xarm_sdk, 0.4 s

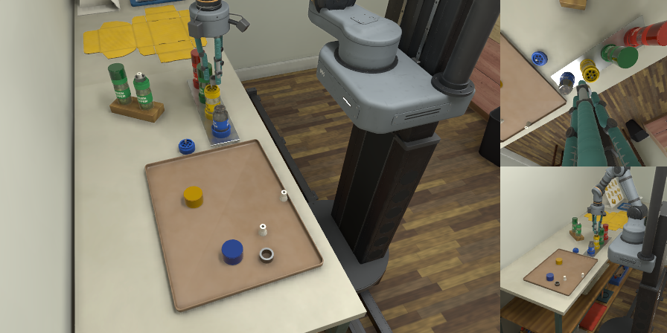R 395 -213 171, 0 1 -100, 18 -98 -1, 30. Base. Camera 588 718 766, -21 -67 -71, -95 31 0
arm.set_servo_cartesian([395.2, -213.2, 171.0, -179.7, 0.1, 10.4])
arm.set_gripper_position(198)
base.move(0.0, 0.0, 0.0)

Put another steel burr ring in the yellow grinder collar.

arm.set_servo_cartesian([401.0, -244.6, 157.6, -180.2, 0.1, 10.4])
arm.set_gripper_position(1)
base.move(0.0, -0.1, 0.0)
